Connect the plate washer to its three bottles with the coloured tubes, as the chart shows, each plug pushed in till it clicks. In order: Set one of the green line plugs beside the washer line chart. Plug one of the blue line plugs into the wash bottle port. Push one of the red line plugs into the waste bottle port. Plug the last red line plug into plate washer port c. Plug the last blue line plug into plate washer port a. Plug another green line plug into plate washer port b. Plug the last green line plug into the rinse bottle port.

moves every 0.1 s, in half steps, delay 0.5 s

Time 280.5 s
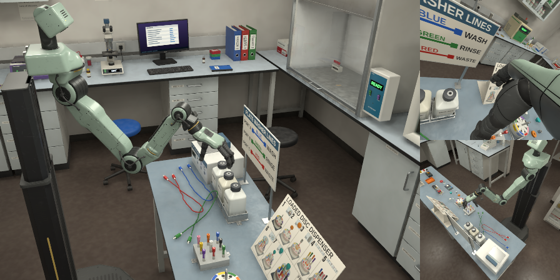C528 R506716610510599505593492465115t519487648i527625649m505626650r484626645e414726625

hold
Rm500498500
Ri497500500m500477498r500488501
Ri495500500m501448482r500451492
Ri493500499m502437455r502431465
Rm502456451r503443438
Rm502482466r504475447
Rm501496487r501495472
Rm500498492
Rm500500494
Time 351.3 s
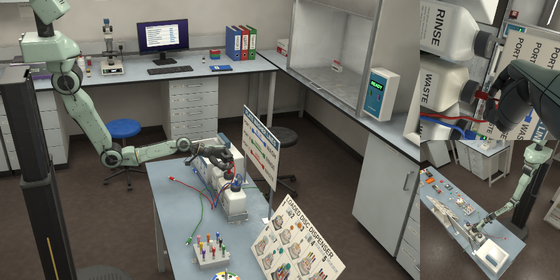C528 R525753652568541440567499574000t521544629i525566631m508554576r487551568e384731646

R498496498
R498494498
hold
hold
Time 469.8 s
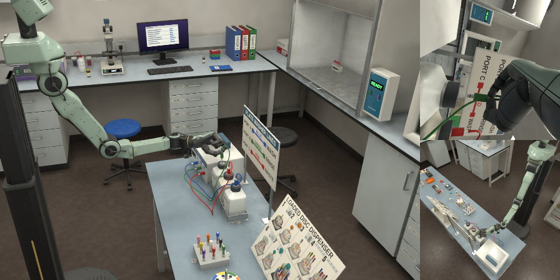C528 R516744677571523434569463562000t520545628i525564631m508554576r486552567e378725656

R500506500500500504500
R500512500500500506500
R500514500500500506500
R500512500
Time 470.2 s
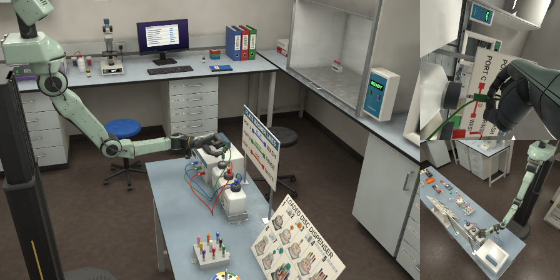C528 R518745677572523434569463562000t520545629i526565632m508554575r486552567e379724656

R500510500
R500510500
R500508500
R500506500
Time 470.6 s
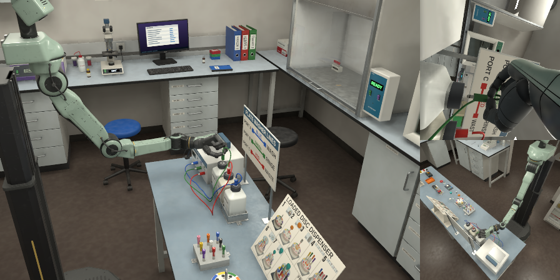C528 R518747677571525434570465562000t520545629i526565632m508554575r486552567e379724656

hold
R500504500t503508496i501492495m500500501
Rt503509496i501490494
Rt503511495i501489493
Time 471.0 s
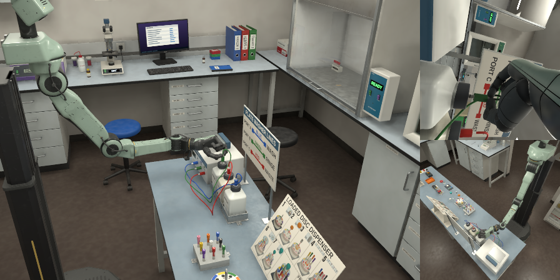C528 R518749677571525434570466562000t520545629i526565632m508554575r486552567e380724656

R500504500502500502500t504513494i502487492
R500504500506500506500t504514493i503486491
R500504498507496511500t504515492
R502506498507494511500i502485490
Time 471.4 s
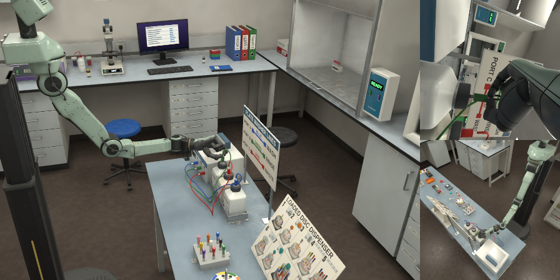C528 R518749677571525434570466562000t520545628i526565632m508554575r486552567e380724656

R502506500507496509500
R500506500
hold
hold
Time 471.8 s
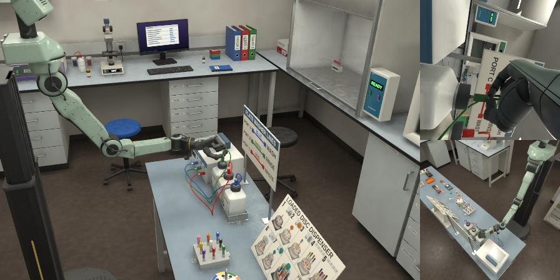C528 R518750677570529435571466562000t520546628i526564631m508554576r486552567e380724656

R498514500
R498522500
R498524500
R498528500
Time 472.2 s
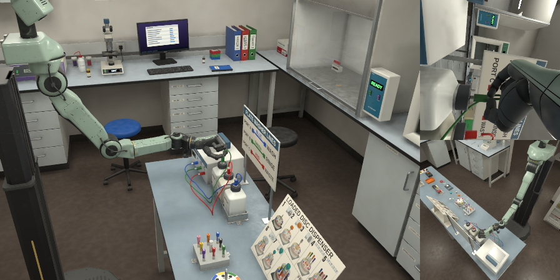C528 R518750677570535438571467562000t520546628i526564631m508554576r486552567e379724655

R498528500
R498526498
R500526496
hold
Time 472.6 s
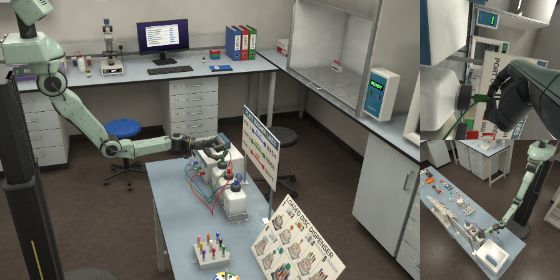C528 R518751677570535438571467562000t520546628i526565631m508554576r486552567e380724655

hold
R500512498
R500506498
R500502498
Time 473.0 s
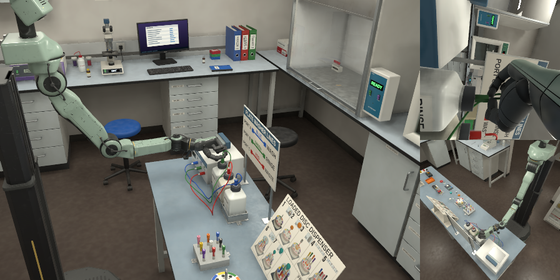C528 R518752678570535438571466562000t518547627i526565631m508554576r486552567e380724656

R500498498
R500496498
R500496498500500500500
R500496500
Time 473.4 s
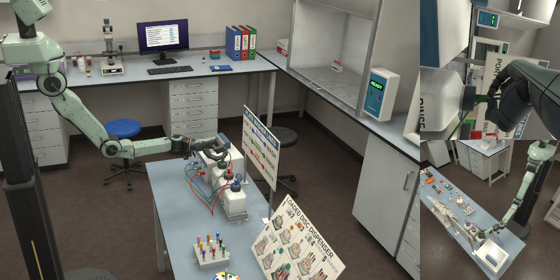C528 R518753677570535438571467562000t518547627i526565631m508554576r486552567e380724655

hold
hold
R498498500t504511494i501487491m500499501r500499501
R498500500t504503498i500496496m500499506r500498505
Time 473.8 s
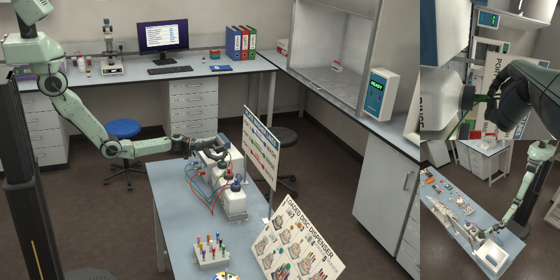C528 R518752677570535438571467562000t519547627i526565631m508554576r486552567e379724655

Rt503493500i499506498m500500507r500496509
R496500502t502490501i497511499m500498510r500497509
R485494513t502490502i498512500m500499509r500499507
R472484522t502492502i498507501
R466466526506498504500t501497501i499501501r500501502
R466454522511496509500t500501500i499499500
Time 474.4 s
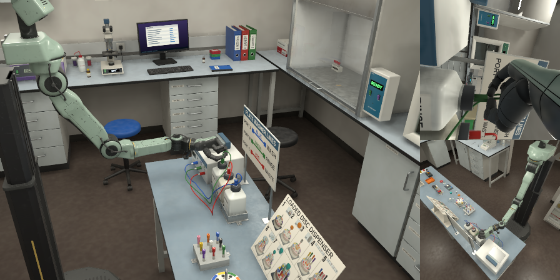C528 R518752677570535438571467562000t520546627i527565631m508553580r487550570e379724655

R471452510513494513500
R482456501515492515500
R488460497519492517500
R488460497521492518500
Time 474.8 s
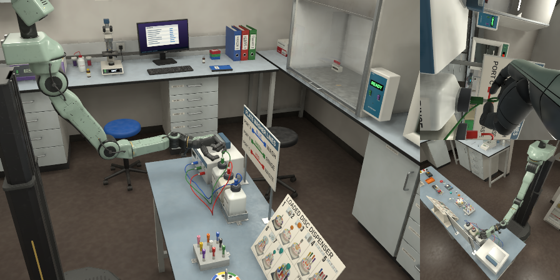C528 R514750680570536439571467562011t523535629i524577630m508552590r487548579e377726655

R484460497523490518500
R482458495524488522500
R480458493526488524500
R480460495530488526500
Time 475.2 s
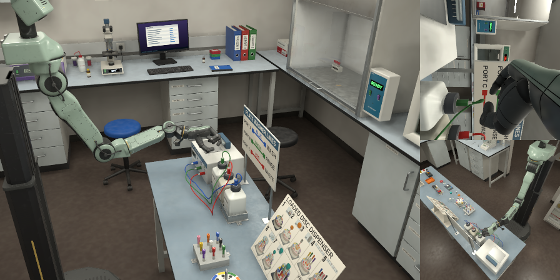C528 R508740683569550447571467562009t523536629i523576630m508552590r487549580e372728653

R478466492534486531500
R476470492538482535500
R476480492540482535500
R479488490536486533500
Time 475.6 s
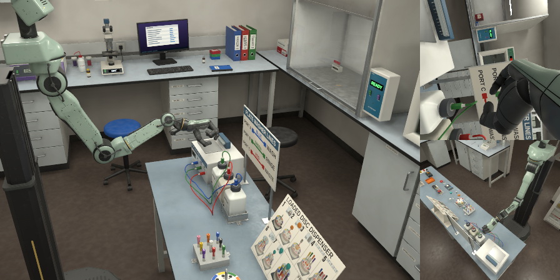C528 R504732683564568463571467562009t523536629i523576630m508552590r487549580e373728650

R486496493521492520500
hold
hold
R502500500500500502500
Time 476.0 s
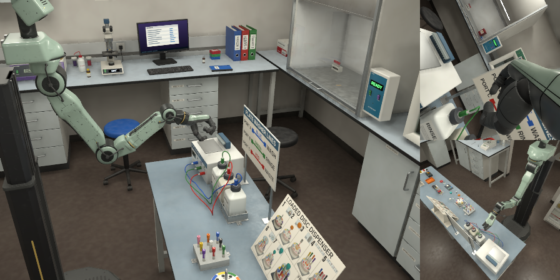C528 R498725683549586490571467563009t522536629i523576630m508552590r487549580e378727647

hold
hold
hold
hold
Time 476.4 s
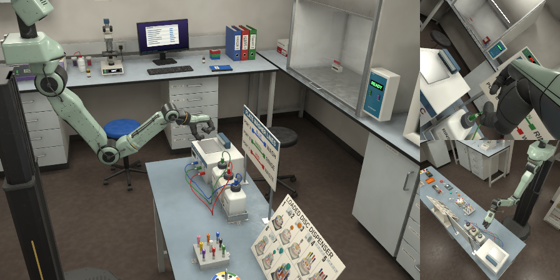C528 R495725682540592504571467562009t522536629i523576630m508552590r487549580e382725643

hold
hold
hold
hold
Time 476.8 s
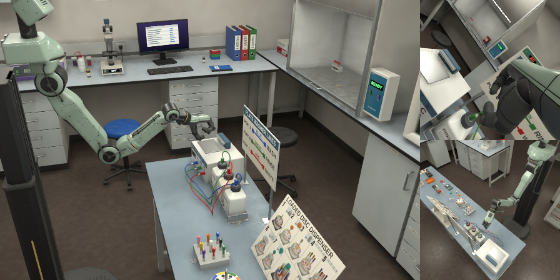C528 R496725682539592504571467562009t522536629i523576630m508552590r487549580e382725643

hold
hold
hold
hold
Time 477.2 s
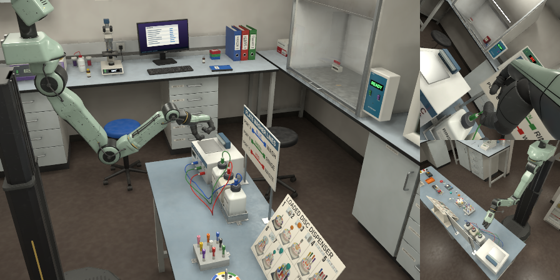C528 R495725683539592504571467562009t522536629i523576630m508552590r487549580e382725643

hold
hold
hold
hold
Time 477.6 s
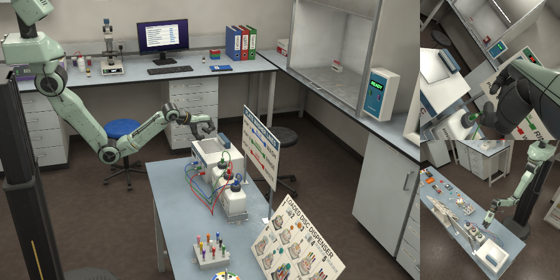C528 R496725682539592504571467562009t522536629i523576630m508552590r487549580e382725643

hold
hold
hold
hold
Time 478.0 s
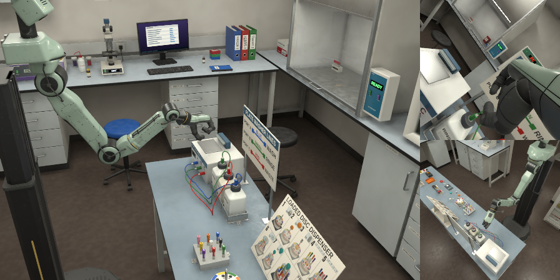C528 R496725682539592504571467562009t522536629i523576630m508552590r487549580e382725643

done
